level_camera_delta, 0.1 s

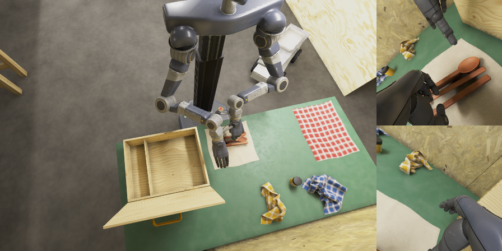R 190 1108 285, 12 99 -4, 23 -7 -97, 96, tips 15 -12 123, 21 106 124, 4 106 125, -12 107 122, -28 104 102. L 261 1172 429, 0 100 0, -21 0 98, 9, tips 17 -30 106, 18 -64 107, 6 -44 73, -10 -41 66, -21 -39 59. Base. Camera 2060, 0 92 39, 100 0 0

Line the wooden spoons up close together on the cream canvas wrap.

R500500500500500500500t500500501i500500500m499500500r500500500l500500500 L500509502499500500501t500500501i500500501m500500500r500500501l501500500 B500500500
